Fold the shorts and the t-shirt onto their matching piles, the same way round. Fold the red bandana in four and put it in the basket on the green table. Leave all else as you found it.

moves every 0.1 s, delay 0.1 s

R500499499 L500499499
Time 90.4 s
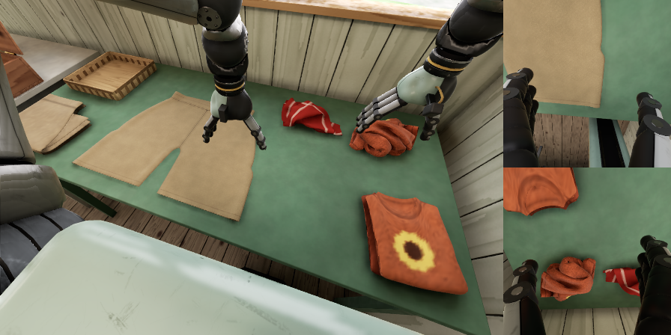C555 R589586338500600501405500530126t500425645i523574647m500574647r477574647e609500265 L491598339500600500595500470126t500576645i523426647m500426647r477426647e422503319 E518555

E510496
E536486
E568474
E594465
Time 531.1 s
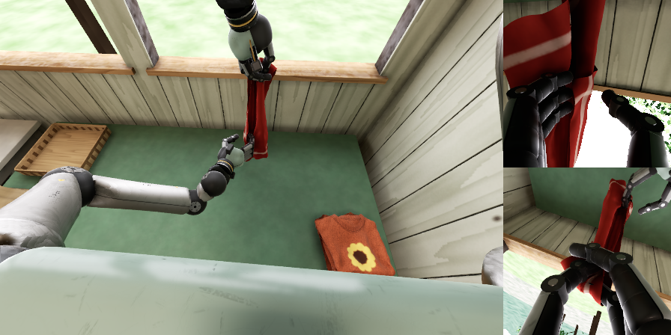C557 R508574369528590533408535483000t500509639i523489640m500518651r477488640e542496294 L492645369533522592406500534037t500528645i523474647m500474647r477474647e400600296 E505557

L498500508
L498499507
L498499506
L498499504
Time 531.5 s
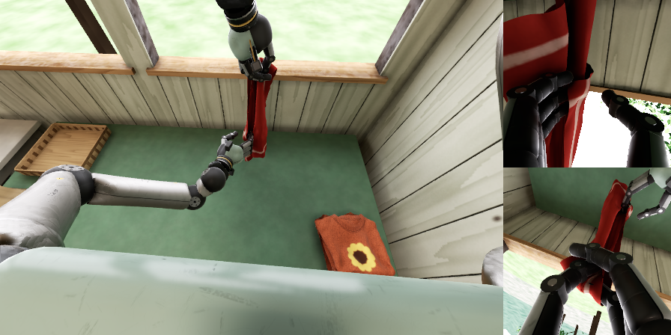C557 R508574369528590533408535483000t500509639i523489640m500518651r477488640e542496294 L491646373533521592406500534037t500528645i523474647m500474647r477474647e399599296 E505557

L499499502
hold
hold
hold
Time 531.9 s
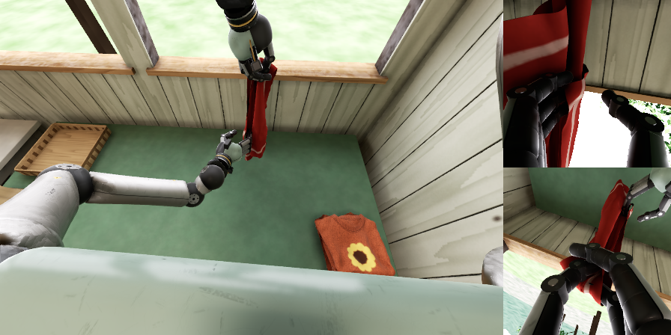C557 R508574369528590533408535483000t500508639i523489640m500518651r477488640e542496294 L490646375533521592406500534037t500528645i523474647m500474647r477474647e399599296 E505557

hold
L502498503t500499500i500501500m500501500r500501500e502496505
L502496508t500495500i500504500m500504500r500505500
L502496509i500505500m500505500
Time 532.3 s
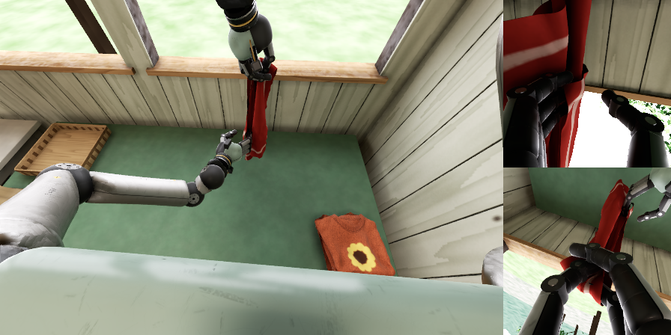C557 R508574369528590533408535483000t500509639i523489640m500518651r477488640e542496294 L490646376533521592406500534037t500528645i523474647m500474647r477474647e399598297 E505557

L501497506t500495500i500505500m500505500r500505500
L501498502t500495500i500505500m500505500r500506500
Lt500495500i500505500m500505500r500505500
L501499499t500495500i500505500m500505500r500506500
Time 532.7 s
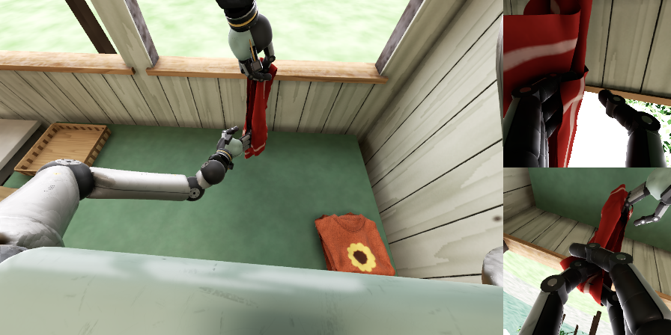C557 R508574369528590533408535483000t500508639i523489640m500518651r477488640e542496294 L491645379533521592406500534026t500523645i523479647m500479647r477480647e400597298 E505557

Lt500495500i500505500m500505500r500506500
Lt500495500i500505500m500505500r500506500
Lt500495500i500505500m500505500r500506500
Lt500495500i500505500m500505500r500506500
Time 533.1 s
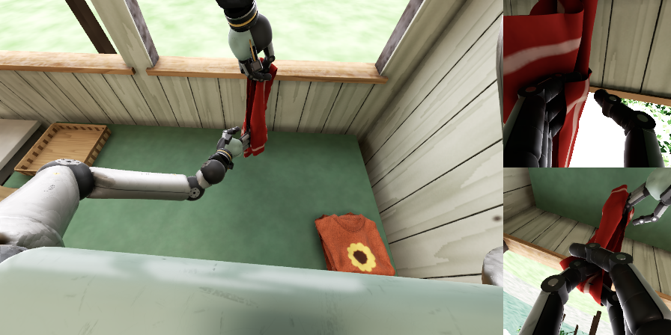C557 R508574369528590533408535483000t500508639i523489640m500518651r477488640e542496294 L491645379533521592406500534015t500518645i523485647m500485647r477487647e400597298 E505557

Lt500495500i500505500m500505500r500506500
Lt500495500i500505500m500505500r500506500
Lt500495500i500506500m500505500r500506500
Lt500495500i500506500m500505500r500506500
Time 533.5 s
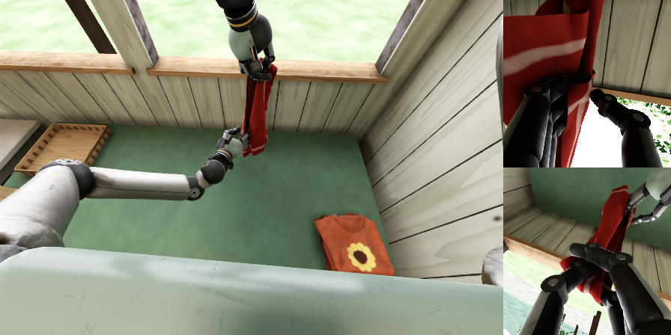C557 R508574369528590533408535483000t500509639i523489640m500518651r477488640e542496294 L491645379533521592406500534006t500513645i523489647m500490647r477492647e400597298 E505557

Lt500495500i500506500m500505500r500505500
Lt500494500i500506500m500506500
Lt500493499m500507499r500502499
Lt500496498i500501499m500504498r500502499
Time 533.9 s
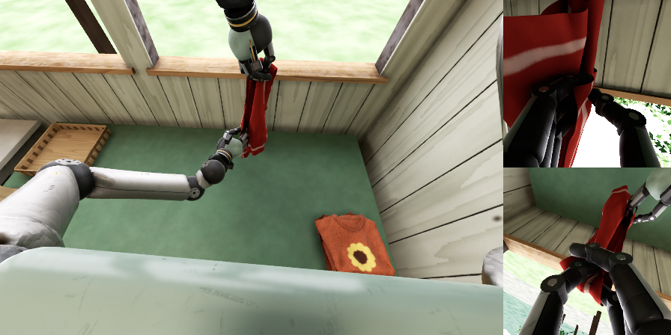C557 R508574369528590533408535483000t500509639i523489640m500518651r477488640e542496294 L491645379533521592406500534000t500510646i523496647m500493648r477498647e400597298 E505557

Lt500485493i500506497m500511495r500507497
Lt500475486i500511494m500516492r500511494
Lt500469480i500514492m500521490r500514492
Lt500470481i500511494
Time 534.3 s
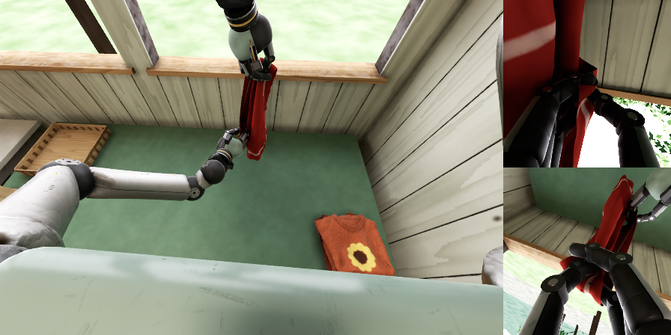C557 R508574369528590533408535483000t500508639i523489640m500518651r477488640e542496294 L491645379533521592406500534000t500509646i523501646m500492648r477502646e400597298 E505557

Lt500474483i500506497r500507496
Lt500479486i500502500
Li500500501
hold
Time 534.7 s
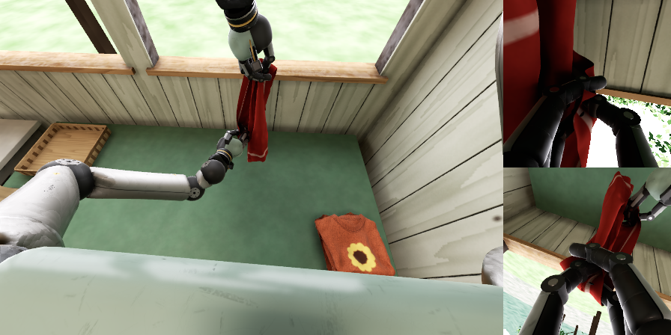C557 R508574369528590533408535483000t500509639i523489640m500518651r477489641e542496294 L491645379533521592406500534000t500499642i523513639m500486650r477508642e400597298 E505557

hold
hold
hold
hold
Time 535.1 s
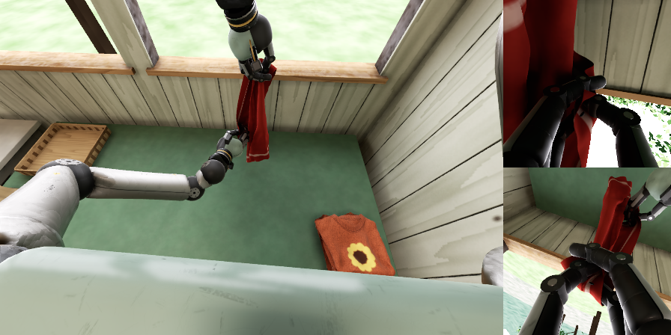C557 R508574369528590533408535483000t500508639i523489640m500518651r477489641e541496294 L491645379533521592406500534000t500499642i523512640m500486650r477508642e400597298 E505557

hold
hold
hold
hold
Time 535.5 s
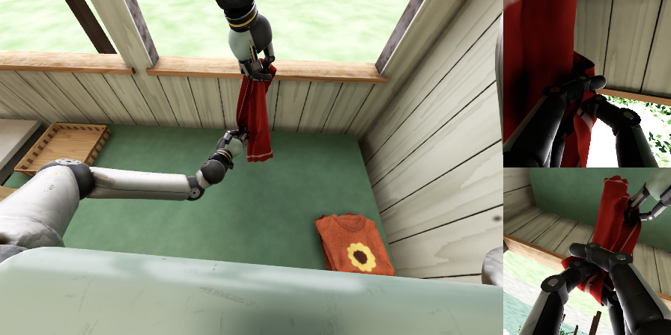C557 R508574369528590533408535483000t500508639i523489640m500518651r477489641e541496294 L491645379533521592406500534000t500499642i523512640m500486650r477508642e400597298 E505557

hold
hold
hold
hold
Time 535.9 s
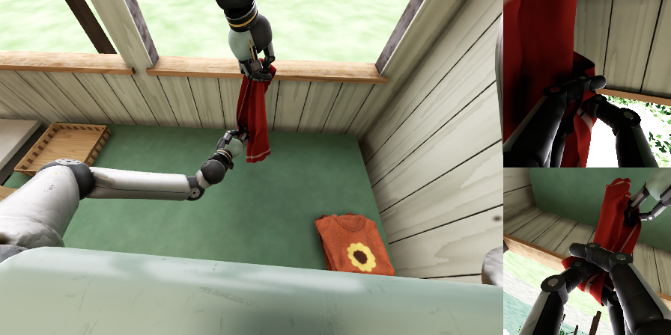C557 R508574369528590533408535483000t500509639i523489640m500518651r477489641e541496294 L491645379533521592406500534000t500499642i523512640m500486650r477508642e400597298 E505557

hold
hold
hold
hold
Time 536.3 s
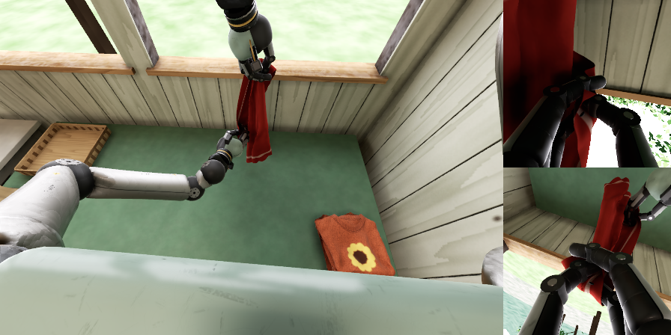C557 R508574369528590533408535483000t500508639i523489640m500518651r477489641e541496294 L491645379533521592406500534000t500499642i523512640m500486650r477508642e400597298 E505557

hold
hold
hold
hold
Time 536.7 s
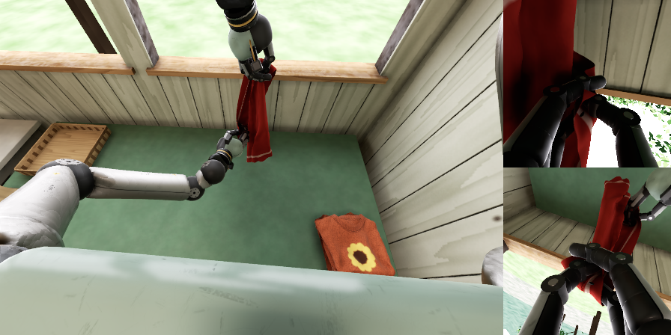C557 R508574369528590533408535483000t500508639i523489640m500518651r477489641e541496294 L491645379533521592406500534000t500499642i523512640m500486650r477508642e400597298 E505557

hold
hold
hold
hold
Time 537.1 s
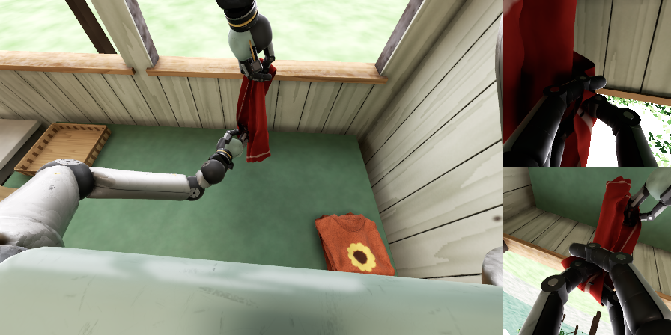C557 R508574369528590533408535483000t500509639i523489640m500518651r477489641e541496294 L491645379533521592406500534000t500499642i523512640m500486650r477508642e400597298 E505557

hold
R502500497501498500500 L498498498499501502500
R502501497500496499500 L494498497498502504500
R503501496500493498500 L490496496498504507500
